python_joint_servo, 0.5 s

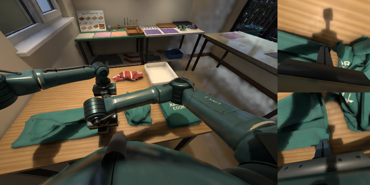R joints 69 1 -91 102 -123 93 101, 344 95 854, 21 4 -98, 0 -100 -5, 3. L joints 86 23 -102 82 91 -80 -122, 494 97 854, -7 4 -100, -1 -100 -4, 2. Torso joints 382. Base. Head -10 46. Camera 108 -14 1310, 68 -12 -72, -17 -99 0
right.servo_j([1.207, 0.010, -1.584, 1.784, -2.148, 1.627, 1.760])
right.gripper.move(0.003)
left.servo_j([1.506, 0.394, -1.781, 1.423, 1.584, -1.397, -2.122])
left.gripper.move(0.002)
torso.move(0.382)
base.move(0.000, 0.000, 0.000)
head.move(-0.173, 0.804)

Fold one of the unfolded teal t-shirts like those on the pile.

right.servo_j([1.212, 0.020, -1.573, 1.797, -2.139, 1.631, 1.757])
right.gripper.move(0.001)
left.servo_j([1.515, 0.380, -1.777, 1.417, 1.588, -1.415, -2.116])
